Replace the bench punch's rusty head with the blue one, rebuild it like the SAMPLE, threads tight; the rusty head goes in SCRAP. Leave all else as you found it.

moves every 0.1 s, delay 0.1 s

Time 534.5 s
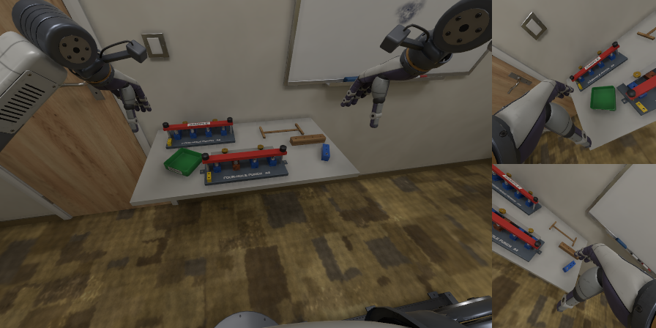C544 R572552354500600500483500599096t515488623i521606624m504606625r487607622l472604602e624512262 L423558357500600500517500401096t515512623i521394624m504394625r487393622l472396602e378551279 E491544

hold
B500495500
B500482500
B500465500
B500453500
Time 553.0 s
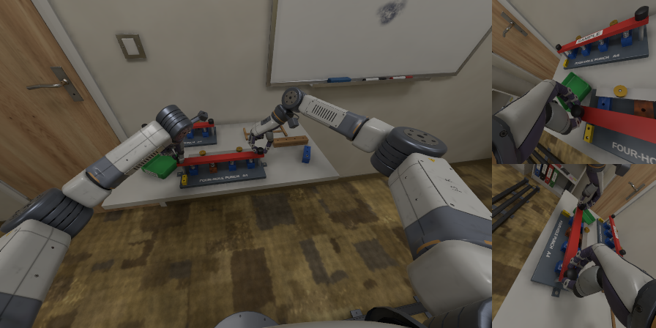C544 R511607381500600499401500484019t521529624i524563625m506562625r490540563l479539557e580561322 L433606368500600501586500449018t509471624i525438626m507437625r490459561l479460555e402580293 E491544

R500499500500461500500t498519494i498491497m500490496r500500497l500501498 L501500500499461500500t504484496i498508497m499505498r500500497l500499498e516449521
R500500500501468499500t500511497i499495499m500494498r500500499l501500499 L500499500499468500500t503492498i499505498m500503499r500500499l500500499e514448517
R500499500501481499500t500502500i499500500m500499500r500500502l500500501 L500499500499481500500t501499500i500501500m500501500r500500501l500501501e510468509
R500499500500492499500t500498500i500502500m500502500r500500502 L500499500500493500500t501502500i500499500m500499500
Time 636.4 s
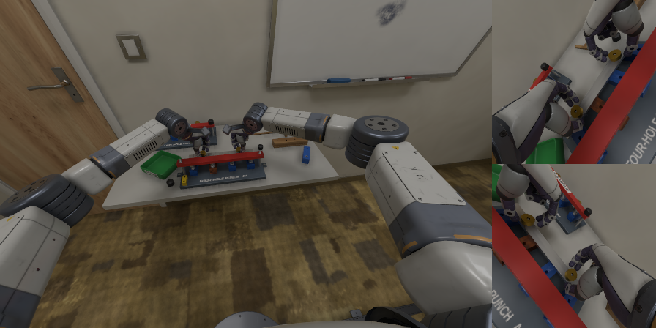C544 R489616394500600500455500590034t515522624i524571626m506571625r490540566l478540558e569557325 L450616388500600500466500406034t515478624i524428625m506429625r490460566l479460559e400574294 E491544

R499500500500543500500t500503500i500495499m500497500l501500501 L500501500500542500500t500497500i500503500m500503500
R500500501500543500500t500504500i500494499m500496500 L500501501500542500500t500496500i500505500m500504500
R500501501500542500500t500504500i500494500m500495500 L501501500501542500500t500496500i500505500m500504500
R500501500500529500500t500504500i500496500m500495500 L501500500501529500500t500496500i500505500m500504500
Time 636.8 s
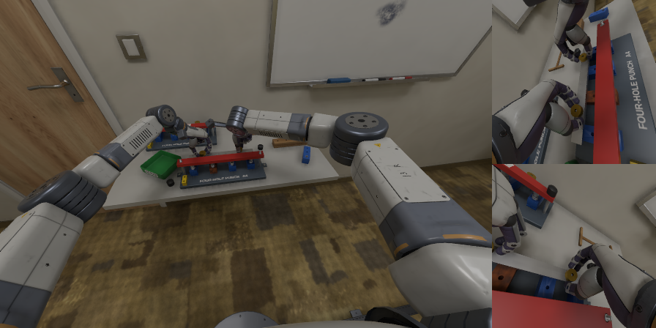C544 R489616394500600500514500599027t515525624i524566625m506568625r490540566l479539559e559555327 L450616388500600500420500441028t515475624i524432625m506432625r490460566l478461560e406574297 E491544

Rt500504500m500496500 L501500500500513500500t500497500i500504500m500504500
Rt500499500i500499500m501500500 L500500500500503500500t500498500i500501500m501500500
Rt500508498i499496499m500497499r500500499 L500500500t501490497i499504498m500503498r500499498l501499498
Rt501519494i498491497m500492496r500500497l500500497 Lt502479493i498509496m500507496r500500497
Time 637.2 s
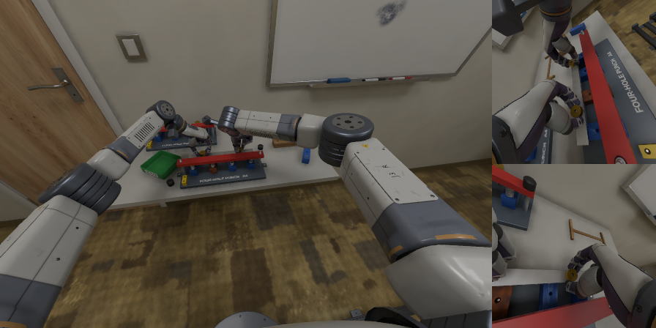C544 R489616394500600500532500595023t515526624i524565625m506565625r490540566l479539559e552556327 L450616388500600500410500457024t515474624i524435625m506435625r490460566l478461560e413572301 E491544

Rt502528490i498486496m499488495 Lt503474491i498512496m499510496r500500497l501499497
Ri498487496r500500497 Lt502476491r500500497
R500500500500494500500t503526491i498486496m499489496r500500497l501500498e504495501 L500499500500493501500t502475491i498514496m500509497r500500497l500500498
R500500501500477500500i498485495l501501498 L500499501500477501500m500509497r500500497l500500498
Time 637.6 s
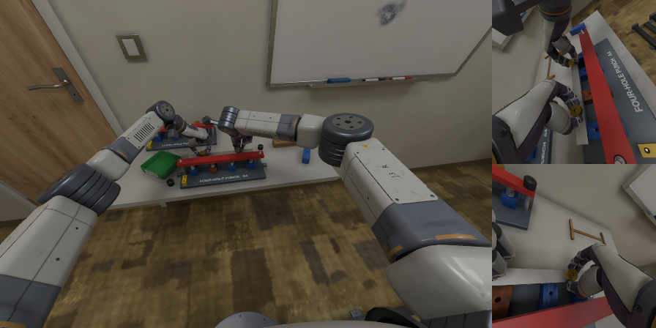C544 R489617394500600500531500595019t515529624i523564625m506563624r490540563l479540556e552556327 L450617388500600500410500456019t515471623i524436625m505438623r490460562l479460556e413572301 E491544

R500500500499462500500t503525491i498486495m500490496r500500497l500501498 L500499501500462500500r500500497l500500498e466506483
R500500500499456500500t503523492i499488496m500492497l500500498 L501499500500456500500t503479493i498511497m500507498r500499497l500499498
R500500500500455500500t502518494i499490497m500494497r500501497l500500498 L501499500501455499500t503483495i499509497m500504498r500499497l500499498e480502489
R500500500500457501500t502517495i499491497m500495498l500501498e524502496 L501499500501457499500t503481494i499510497m500505498l500499498
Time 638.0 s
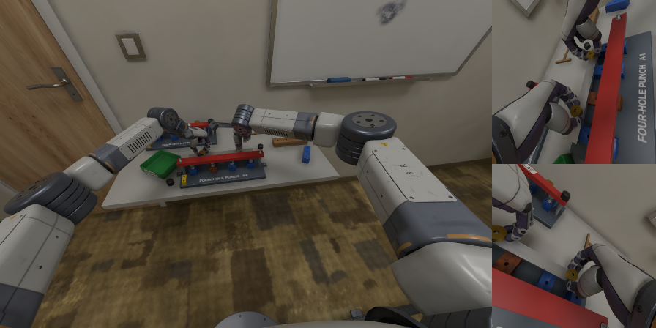C544 R489616394501600499481501598019t515529624i524563625m505562624r490540560l479540554e562555326 L450616388499600500443499418019t514471624i524436625m506438624r490459559l478459554e402573295 E491544

R500500500500459501500t502515495r500501498l500501498 L501500500500459499500t504480494m500506498r500499498l500499498
R500500500500461501500t502514496i498492497m501495498r500501498 L501500501500460500500i498510497
R500500500500461500500l500501499 L501499501500460500500t505481494r500499499
R500500500500461500500t502517495i498490497m500494498r500501499 L501499501500460500500i498509497r500499499
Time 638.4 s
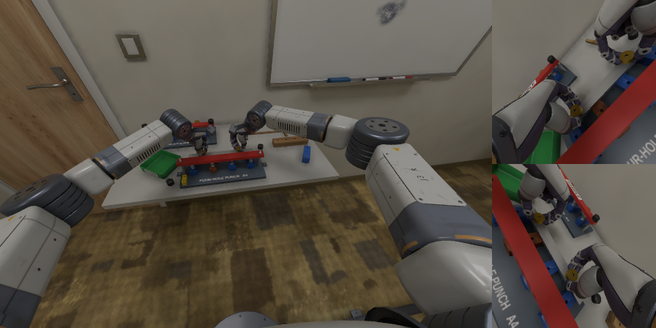C544 R489616394500600499430500572019t515529624i524564625m506563624r490541557l478541551e569558325 L450616388500600501497501400019t513471624i524437625m506438624r490458557l478458551e401574295 E491544

R500500500500459500500t502521493i498488496m500492497r499502499 L501500501499460500500
R500500500500458500500t502523492i498487496m499491496 L501500501499459500500t505482495m500505498r500499499
R500500500501462500500t501515496i499492498m500494498r500501500 L501499501500462500500t503489497i499505499m500503499e532495514
R500500500501476500500t500503499i500498499m500499499r501499500 L500499500500476500500t501497500i500501500m500501500r500501500
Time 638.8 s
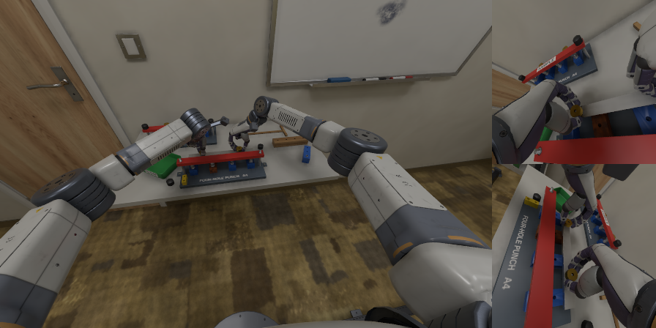C544 R489616394500600499403500523019t515529624i523564625m506562624r490543556l478542551e562565326 L450616388500600501551500414019t513471624i524437625m506438624r490457556l478458551e410574299 E491544

R500500500500490500500t500498500i500502500m500502500 L501499500499490500500t500501500i500498500m500499500r500501500
R500499500500497500500t500496500i500504500m500504500r500499500 L501499500499497500500t501503500i500496500m500497500
R500498500t500494500i500506500m500507500r500499501l500499501 L501499500t501505500i500493500m500493500r500500501l500500501
Rt500495500m500507500r500500504l500498503 L500499500t502505500m500492500r500502503l501502503
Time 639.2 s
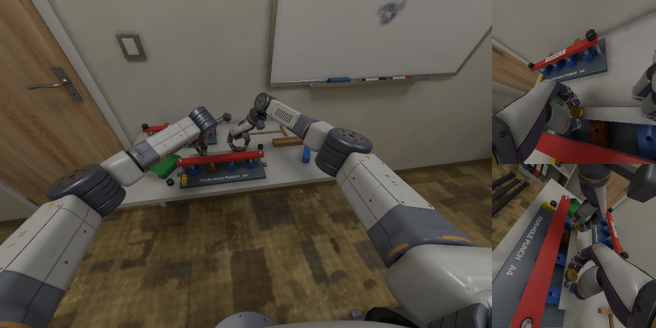C544 R489616394500600500400500508026t516525624i523567625m506566624r490542556l478542551e555565326 L450615388500600501564501423025t513475624i524434625m506435625r490458556l478458551e415573301 E491544

R501498501500506499500t500497500m500505501r500499503l501497504 L500499500499505500500t502503500i500496500r500501506l500501503
R501499501500522499500r500499506l501499505e529494498 L500499500499521500500r500501504l501502505
R500499500500535500500i500501500 L499500499500535500500t501500500l500500503
R500500498500540501500t500501500r499500504l500500502 L499500499500540500500r500499504l500500503
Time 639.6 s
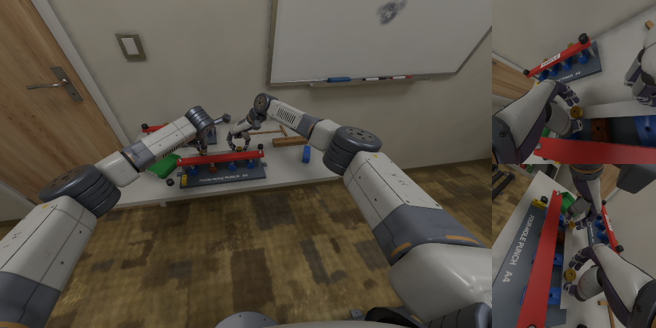C544 R490615395501600500406501534035t515521624i524571625m506572625r491540563l479540557e563563326 L450615388500600500542500409035t515478624i524429625m506428625r490460561l478460556e409573299 E491544

R499500499500540501500l500500502 L499500499500540500500r500500504l500500502e474500488
R500501500500539500500r500500502 L499501500500539500500r500500503
R500501500500539500500r500500502l500500502e503487500 L499501500500539500500r500500502e487500494
R499500500500540500500 L500501500500540499500l501500501
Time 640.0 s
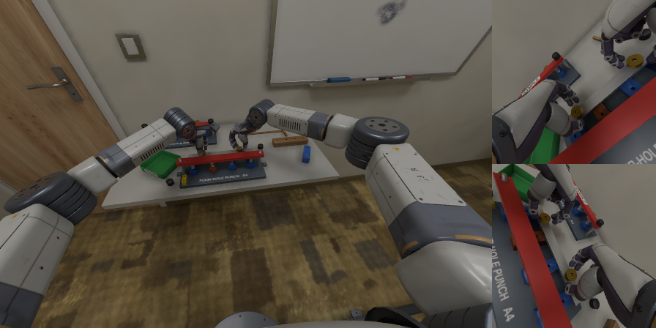C544 R490615394501600500432501573034t516522624i524571625m506572625r490540565l478540558e569557325 L450615388499600500494500400035t515478624i524429625m506428625r490460565l478460558e402573296 E491544

R499501500500542501500 L500500500500541499500
R500501501500542500500 L499502500500542500500
R499501500500542500500t499502500i500497500m500496500 L499502501500542500500t500497500i500503500m500502500
R500501500500543500500t499504500i500496500m500495500 L500501501500543500500t500495500i500504500m500509500
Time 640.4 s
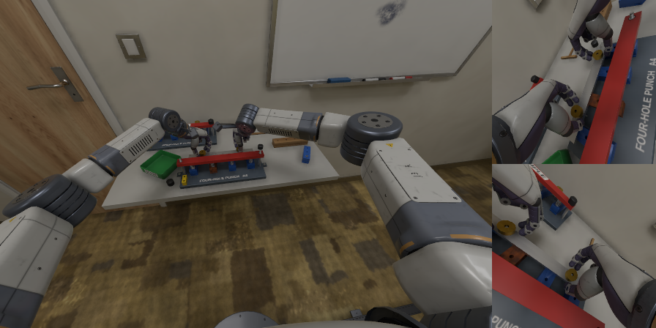C544 R489616394500600500484500599034t516523624i524571625m506572625r490540566l478540559e565555326 L450616388500600500440500420035t515478624i524429625m506428625r490459566l479460559e402574295 E491544

R500501500500542500500i500496500m500495500 L501501500501541500500i500504500m500504500
R500501500500530500500t500503500i500496500m500495500 L501500499501529500500t500496500i500504500m500504500
Rt500503500i500496500 L500500500500514500500t500496500i500504500m500503500
Rt500503500i500496500 Lt500496499i499501500m500501500
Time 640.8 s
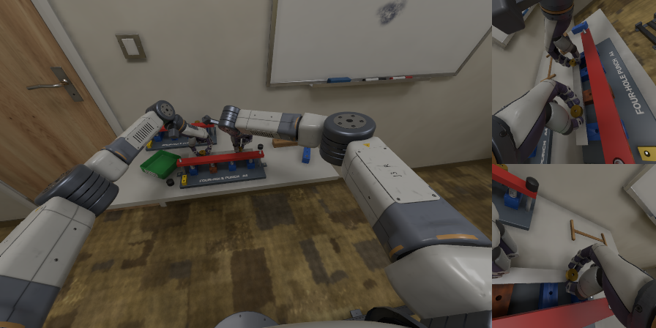C544 R489616394500600500532500595024t515526624i524566625m506565625r490540566l478540559e553555327 L450616388500600500410500456025t515473624i524434625m506434625r490459566l479460559e412572300 E491544

Rt501507498i500498499m500497498r500500499 Lt501487496i499505498m500505498r500500498l500500498
R500500500500499500500t502517495i499494498m500492496r500500497l501500498 L500500500501498500500t502477492i498509497m500509496r500500497
R500500500500485500500t503526490i498489496m500487494 L500500500501485500500t502474490i498511496m500510495l500500497
R500499501500468500500t503525491r500500497l501500497e528496499 L500500500500468500500t502474491i498513496m500511496r500500497e468507486
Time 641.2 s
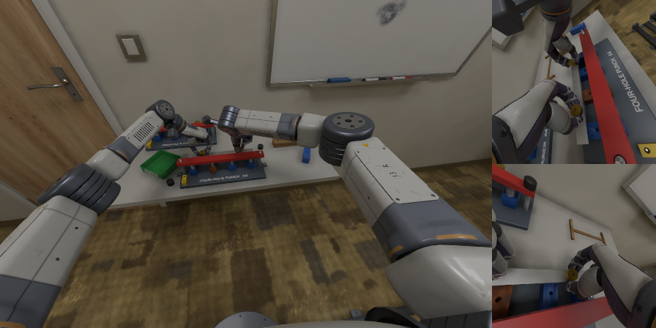C544 R489616394500600500530500595020t515529624i524564625m506563624r490540564l479540558e553556327 L450616388500600500411500455019t515471624i523435625m506437624r491459564l479460557e413572301 E491544

R500499501500457500500t503525491i498488496r500500497 L501500500500457500500r499500497l501500498
R500499501500455500500t502525491l501500498 L501500500500455500500t503483495i499509498m500506499l501499498e477505487
R499499500500456500500r500500497l500500498 L501500500500456500500t504480493i499510497m499507497r500500497l500499498
R499499500500458501500t500519494i499491497m499492497l500500498e518502497 L501500501500458499500t505478492m499509496l500500498e496501497
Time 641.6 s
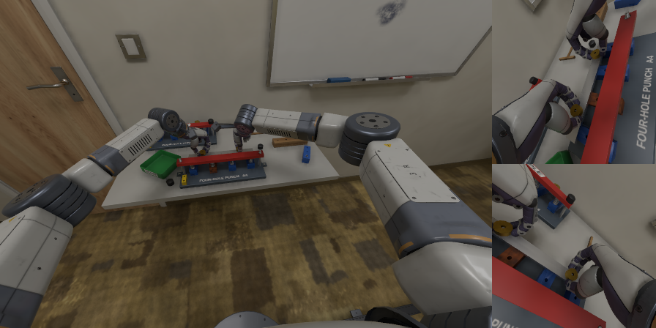C544 R490616394501600500473501596019t516529624i523564625m506562624r490540561l479540556e564555326 L450616388499600500450500413019t513471624i524436625m506437624r490460561l479460555e401574295 E491544

R500499500500460501500t500517495i499492498m499493498r500501497l500500498 L501500501500460499500t505477492i498511497r500499497l500500498
R500499500500461500500t500518495r500501497l500501498 L501500501500461500500l500499498
R500500501500461500500t500517495l500501498 L501500501500460500500i498510497m500508497r500499498
R500500501500460500500 L500500501500459500500t505478492r500499498l500499499
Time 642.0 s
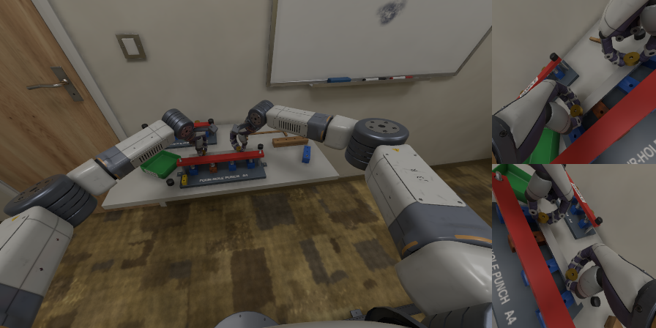C544 R490616394501600499426501567019t515529624i523564625m505563625r490541558l478540553e570558325 L450616388500600500504500400019t514471624i524437625m505438624r490459558l478459552e402574295 E491544

R500500500500459500500t500516495i500492498r500501499l500501499 L500500501500459500500t505478493m500507497e528495515
R500500501500458500500 L501500501499459501500t505481494i499508497
R500500500500468501500t500507498i500496499m500497499 L501500501499468501500t502491498i499504499m500503499
R499500499500484501500t500499500i499500500m500501500r500499500l500499501 L500500501500484500500t500501500i500499500m500499500r500500501
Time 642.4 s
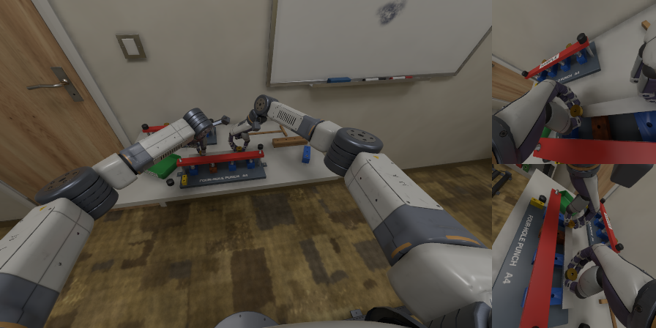C544 R489616395500600499401500516019t515529624i524564625m505562625r490542556l478541552e560565326 L450616388500600500557500418019t513471624i524436625m505438624r490458556l478458551e412573300 E491544

R500499499501495499500t500498500i499503500m500503500 L500499501500494500500t501502500i500497500m500498500
R500499500500498499500t500496500i499505500m500505500 L500499500t501504500i500495500m500496500
R500499500t500495500i500507500m500508500r500500503l500500502 Lt502505500i500494500m500493500r500501502l500501501
R500499500500501500500i500504500r500499504l500500503 L500499500499501500500t502504500m501493501r500503503l501503503
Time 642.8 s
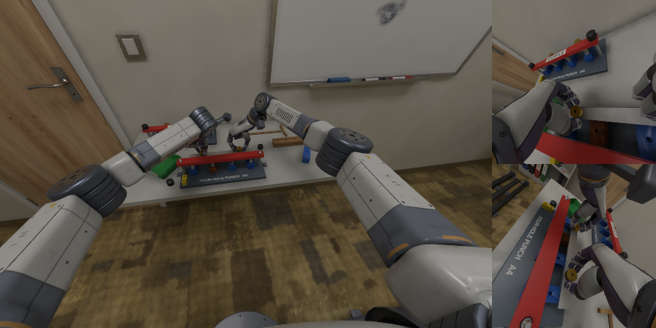C544 R489615394500600500400500508027t515525624i523568625m505566625r490541557l478540552e555565326 L450615388500600501564501423027t513475624i524433625m505434624r490458557l478458551e416573301 E491544

R501498500500514499500t500498500i501502500m501504500r499501505l501499503 L500499500499513500500m501496501r500501506l501502505
R501499500500530499500r500500505l501500502e536493498 L500499500500530500500i500499500
R501500500500539500500r500500504l500500502 L499500499500539500500r500500503l500500502
R499500499501540501500r500499503l500500502 L499500499500540500500r500500502l500500502
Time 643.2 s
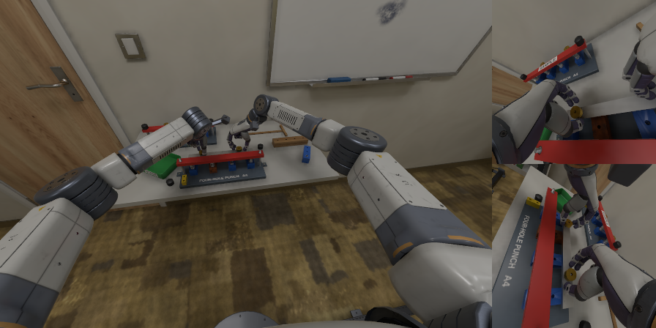C544 R489615394501600500406501534034t515522624i524571625m506572625r490541563l478540556e561564326 L450615388500600500541501409034t515478624i524429625m506429625r490460563l479461556e411573300 E491544

R499500499500539501500r500500502 L499500500500539500500r500500502e477499489
R500501499500538501500l500500502 L500501500500539500500l500500502
R500501500500539500500e499490501 L499500500500539500500r500500502l500500502e490500495
R499500500500541500500l501500501 L500501500500540499500
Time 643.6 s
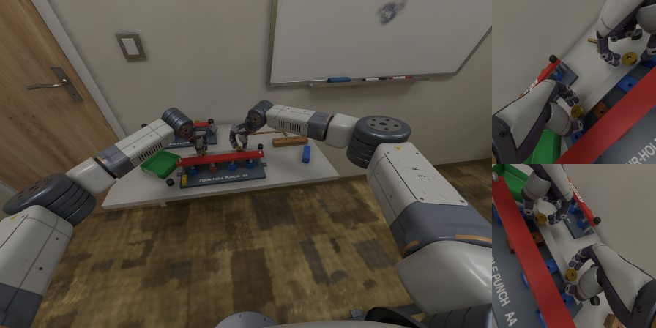C544 R490615394500600500437500578034t515522624i524571625m506572625r490540566l478540558e570557325 L450615388499600500487500401034t515478624i524429625m506429625r490460565l479461558e402574295 E491544

R499501501500542500500l501499501 L499501500500541499500
R500501501500543500500 L499502500500542500500
R500501501500543500500t500504500i500496500m500495500 L500501500500543500500t500496500i500504500m500505500
R500500501500543500500e465497503 L501500500500543500500
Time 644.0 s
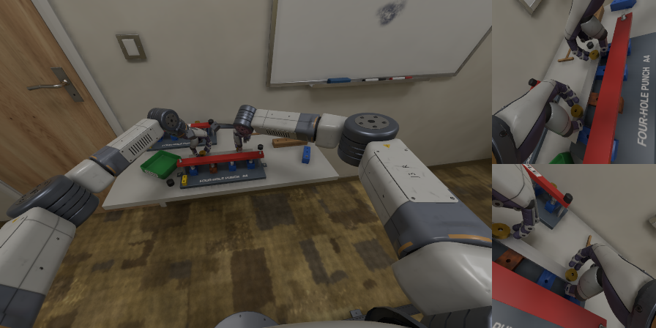C544 R490616394500600500491500600034t515522624i524571625m506572625r490540566l479539560e564556326 L450616388500600500435500424034t515478624i524429625m506429625r490460566l479461560e402575295 E491544

R500501500500537500500i500495500m500495500 L501500500500537500500t500496500m500505500
R500500500500522500500t500503500i500495500m500495500 L501500500501521500500t500497500i500503500m500504500
Rt500501500i499500500m500499500 L500500500501507500500t500497500i500503500m500503500
Rt501510498i499496499m500496498r500500498l500500498 Lt500501500i500503500
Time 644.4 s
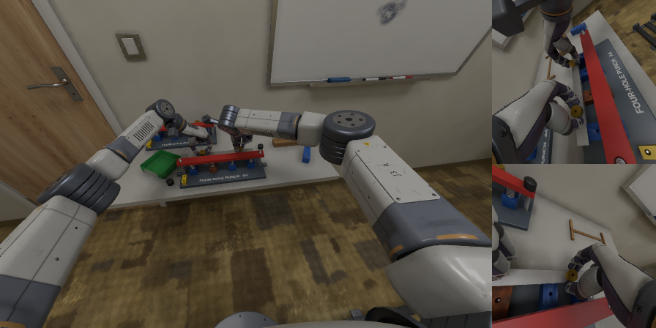C544 R490616394500600500532500595024t515526624i524565625m506565625r490540566l479539560e552555327 L450615388500600500410500457025t515474624i524434625m506435625r490460566l479461560e413572301 E491544

Rt501520494i499492497m499492496r500500497 Lt501493498m500504498r500500499l500500499
R500500500500493500500t502523493i499490497m499490496l501500497 L499501501500493501500t502482495i499506498m499508496r500500497l500500497
R500500500500476500500t502523492i499490497r500500497 L499501500500476501500t503473490i498511496m499512494l501500497
R500500500500462500500t502523492m500490496r500500497l501501497e533499498 L500500500500461500500t502475491m499511495r500500497e465506483
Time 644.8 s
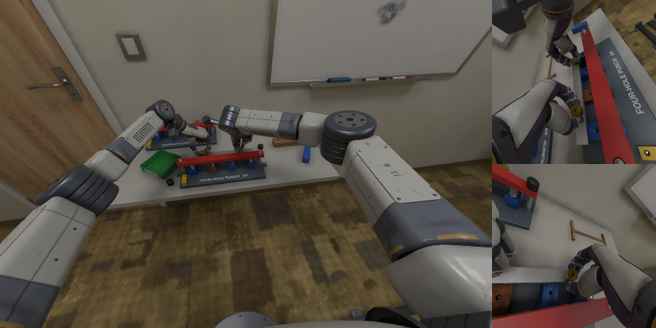C544 R489616394500600500526500597019t516529624i523563624m506563624r490540563l479539557e553555327 L450616388499600500413500451020t516471623i524436625m506438624r490460564l478461558e412572300 E491544

R500500500500455500500t501524492i498490497m500489496r500500497 L501500500500456499500t502475491i498513496m500511496r500500497l501499498
R500500501500455500500t501525491i498488496m500487495r500500497l500500498 L501500500500456499500l501499498e483504490
R501500501500457500500r500500497l500500498e522502497 L501500501500457499500r500500497l500500498
R501500501500460501500 L501500501500459499500i498511496l500500498
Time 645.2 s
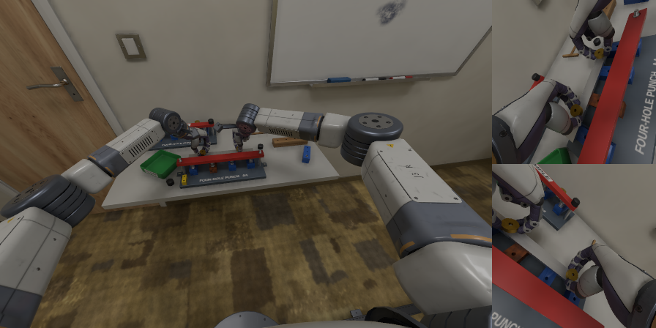C544 R489616394501600500465500594018t516529624i523563625m506563624r491540559l479540554e566555326 L450616388499600500457500410018t514471623i524437625m506438624r491460561l479460555e401574294 E491544

R500500501500461501500t501524491m500488495r499501498l500501498 L501500501500461500500t503478493i498510497m500510497r499500497l500500498
R500500501500461501500t501523492i499489497m500489496 L501500501500460500500t503479493i498509497m500509497l500499498
R500500501500461500500 L501500501500460500500t504480494m500508497r500499498l500499498
R500500501500460500500t500522492i499490497m499490496r500501499l500501499 L501500501500460500500t504482495i498508498e525496513
